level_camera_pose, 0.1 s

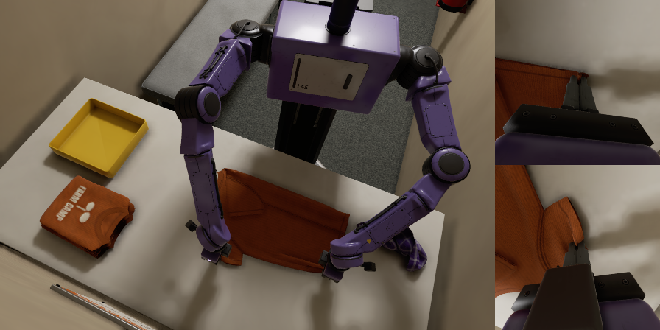R -71 1078 277, -1 100 0, -39 -1 -92, 4. L 278 1078 228, 0 100 -1, -40 -1 -92, 5. Base. Camera 1093, 2 87 49, 100 -2 0
R482770319499600500461499408004 L569770307500600499460499408005 B500500500

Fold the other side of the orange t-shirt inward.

R482771319500600500461500408006 L570771307500600500460500408006
